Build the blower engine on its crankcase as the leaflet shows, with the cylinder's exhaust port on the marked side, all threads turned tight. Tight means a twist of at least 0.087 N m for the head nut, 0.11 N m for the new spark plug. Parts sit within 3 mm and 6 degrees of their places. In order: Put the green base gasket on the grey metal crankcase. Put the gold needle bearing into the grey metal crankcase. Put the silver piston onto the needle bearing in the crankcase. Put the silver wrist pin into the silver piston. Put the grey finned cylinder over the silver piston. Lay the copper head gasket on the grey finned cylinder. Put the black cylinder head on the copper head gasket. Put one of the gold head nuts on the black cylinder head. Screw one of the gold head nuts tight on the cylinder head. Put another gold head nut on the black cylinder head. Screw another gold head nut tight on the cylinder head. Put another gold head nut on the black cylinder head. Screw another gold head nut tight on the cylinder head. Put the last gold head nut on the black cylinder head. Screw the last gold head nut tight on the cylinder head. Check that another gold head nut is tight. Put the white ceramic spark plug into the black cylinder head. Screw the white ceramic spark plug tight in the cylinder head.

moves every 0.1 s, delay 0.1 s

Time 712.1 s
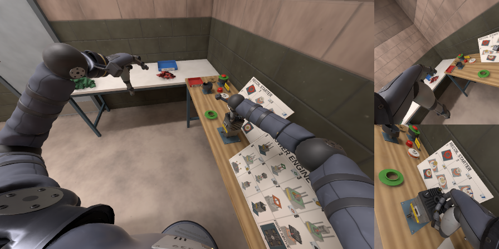C546 R569633384500600500568500573000t517536606i519556608m507545563r490543556l478542551e589577293 L453560365517588544469547417096t515513623i524394624m506394626r490460566l478461560e382579293

R501499499
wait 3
Rt504514493i503486491
Rt501505498i501495497
Rt500499500i500501500
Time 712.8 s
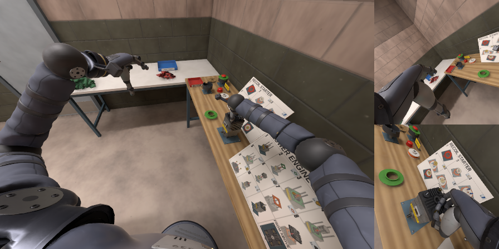C546 R569633384500600500568500573000t517536606i518556609m507545563r490543556l478542551e588577293 L453560365517588544469547417096t515513623i524394624m506394626r490460566l478461560e382579293

Rt500498500i501502500
Rt500496501i500504500
R500500500t500496501i500504500
Rt500497500
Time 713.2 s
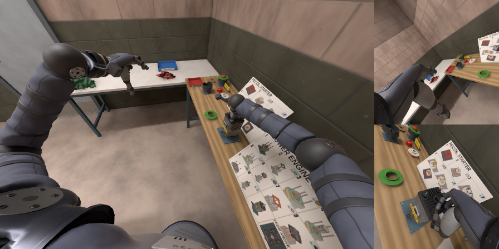C546 R570633384500600500568500573004t517533607i519559609m507545563r490543556l478542551e588577293 L453559365517588544469547417096t515513623i524394624m506394626r490460566l478461560e382579294

Rt500500499i499503499m500499504r500499502l500499501
Rm500500506r500498506l501498505
Rm500500506r500498504l500498504
Rm499500506r500499507l501499506
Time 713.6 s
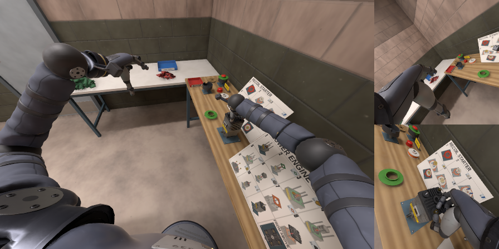C546 R569633384500600500568500573007t517532606i518562608m507544568r490542559l478540553e588577293 L453559365517588544469547417096t515513623i524394624m506394626r490460566l478461560e382579294

Rm499499505r500499505
Rm500499504r500499505l501499504
Ri500499500m500500502r500500502l500500502
R500500500500496500500m500500501r500500501
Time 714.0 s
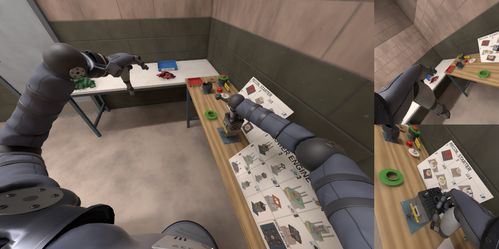C546 R569633384500600500568500573006t517532606i518563608m506543573r490540565l479539559e588577293 L453559365517588544469547417096t515513623i524394624m506394626r490460566l478461560e382579294

R500501499500490500500
R501501499500484500500
R501500500500480500500
R501499501500477500500
